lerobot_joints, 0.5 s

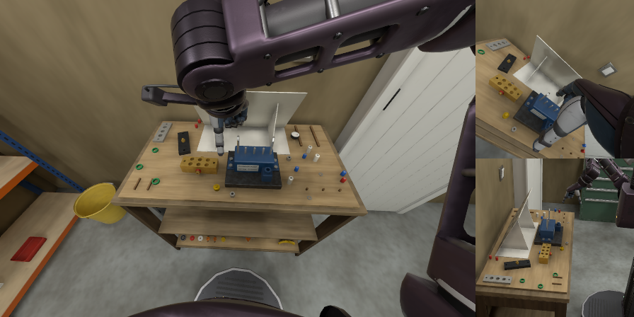R joints 134 13 -98 117 93 -81 103, 390 64 312, 0 0 -100, 100 0 0, 60, tips 13 -11 103, 13 88 104, 5 37 66, -9 33 60, -18 33 54. Torso joints 660. Base. Head 6 49. Camera 128 7 538, 65 7 -75, 11 -99 0
{"j1.pos": 134.1, "j2.pos": 13.4, "j3.pos": -98.4, "j4.pos": 117.5, "j5.pos": 93.1, "j6.pos": -80.8, "j7.pos": 103.3, "grip.pos": 75, "thumb_x.pos": 12.7, "thumb_y.pos": -10.5, "thumb_z.pos": 103.2, "index_x.pos": 13.4, "index_y.pos": 87.8, "index_z.pos": 104.3, "middle_x.pos": 4.7, "middle_y.pos": 37.2, "middle_z.pos": 66.1, "ring_x.pos": -8.5, "ring_y.pos": 33.3, "ring_z.pos": 59.5, "little_x.pos": -18.2, "little_y.pos": 32.5, "little_z.pos": 54.3, "t1.pos": 659.7, "forward.pos": 0.0, "left.pos": 0.0, "turn_left.pos": 0.0, "pan.pos": 6.1, "tilt.pos": 48.9}

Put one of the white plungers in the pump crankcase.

{"j1.pos": 137.7, "j2.pos": 16.7, "j3.pos": -104.7, "j4.pos": 124.1, "j5.pos": 92.2, "j6.pos": -75.2, "j7.pos": 103.7, "grip.pos": 45, "thumb_x.pos": 12.8, "thumb_y.pos": 6.9, "thumb_z.pos": 104.9, "index_x.pos": 12.5, "index_y.pos": 72.7, "index_z.pos": 105.8, "middle_x.pos": 4.7, "middle_y.pos": 36.4, "middle_z.pos": 62.7, "ring_x.pos": -8.5, "ring_y.pos": 33.3, "ring_z.pos": 55.5, "little_x.pos": -18.2, "little_y.pos": 32.5, "little_z.pos": 50.3, "t1.pos": 660.4, "forward.pos": 0.0, "left.pos": 0.0, "turn_left.pos": 0.0, "pan.pos": 6.1, "tilt.pos": 48.9}
